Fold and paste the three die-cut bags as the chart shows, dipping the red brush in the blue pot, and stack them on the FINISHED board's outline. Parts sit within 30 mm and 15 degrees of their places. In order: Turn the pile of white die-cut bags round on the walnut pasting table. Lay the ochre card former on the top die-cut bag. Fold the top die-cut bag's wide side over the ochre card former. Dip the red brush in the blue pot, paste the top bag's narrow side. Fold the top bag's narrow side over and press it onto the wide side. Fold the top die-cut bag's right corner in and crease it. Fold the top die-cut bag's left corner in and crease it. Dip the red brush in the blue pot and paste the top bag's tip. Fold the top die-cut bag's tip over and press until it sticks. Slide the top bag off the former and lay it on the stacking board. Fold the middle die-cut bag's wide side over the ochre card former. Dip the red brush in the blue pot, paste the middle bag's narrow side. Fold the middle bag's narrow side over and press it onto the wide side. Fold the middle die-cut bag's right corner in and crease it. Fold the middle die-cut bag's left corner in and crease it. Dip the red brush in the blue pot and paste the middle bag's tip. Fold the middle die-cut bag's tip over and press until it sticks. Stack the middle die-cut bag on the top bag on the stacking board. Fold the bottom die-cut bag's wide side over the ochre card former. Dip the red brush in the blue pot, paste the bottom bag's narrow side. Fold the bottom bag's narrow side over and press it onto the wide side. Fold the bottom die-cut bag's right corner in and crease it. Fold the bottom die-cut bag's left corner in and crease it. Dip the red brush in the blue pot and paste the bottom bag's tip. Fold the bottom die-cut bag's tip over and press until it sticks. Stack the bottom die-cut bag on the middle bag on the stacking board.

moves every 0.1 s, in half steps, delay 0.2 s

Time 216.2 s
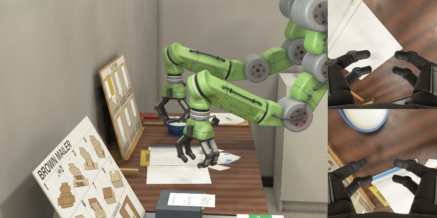C513 R506637755500600499590500457048t518465637i518529631m482528631r482471630e582588761 L523644652495600505572507431044t518530630i518470630m482470630r482529630e598607663

R501498575500538500500t500504500i500485494m500486494r500514494e496496524
R498500572503538499500t500502499i500500499m500501500r500500501e492494523
R492500571503538499500i500504502m500504502r500497502e487492525
R488500571502538501500i500507503m500507503e480492524
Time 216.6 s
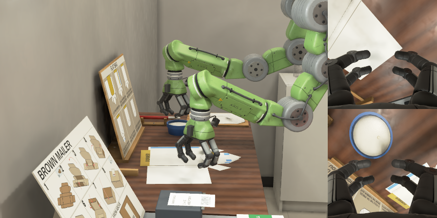C513 R507636771500600499574499433034t518472633i518522629m482522629r482477629e582587767 L523645652495600504572507431044t518530630i518470630m482470630r482529630e598607664

R485500568500538500500e477490527
R479500565500538500500e471486526
R473500565502538501500r500499500e465484528
R467500564502538501500e463484529 Le498500499
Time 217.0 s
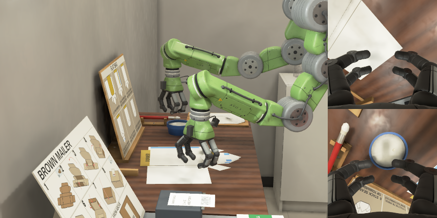C513 R504637786501600499552499415035t518474631i518525630m482525631r482475631e579585772 L523645652495600504572507431044t518530630i518470630m482470630r482529630e598607664

R462500560501538503500
R458502558501538503500
R458502558502538501500
R457502557502538501500
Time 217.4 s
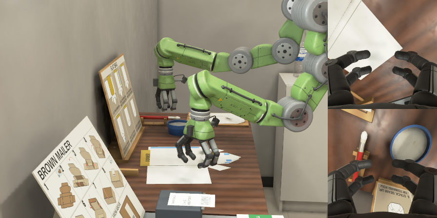C513 R498637798501600499530499405035t518474631i518525631m482526631r482474631e571581779 L523645652495600504572507431044t518530630i518470630m482470630r482529630e598607664

R455502556501538503500
R464502545501530503500
R484500521
hold
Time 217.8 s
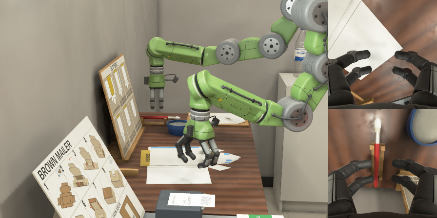C513 R487638812501600499498499400035t518474631i518525631m482526631r482474631e560573786 L523645652495600504572507431044t518530630i518470630m482470630r482529630e598607664

hold
hold
R501498498500500500500
R501502498t500503500i500497500m500497500r500503500
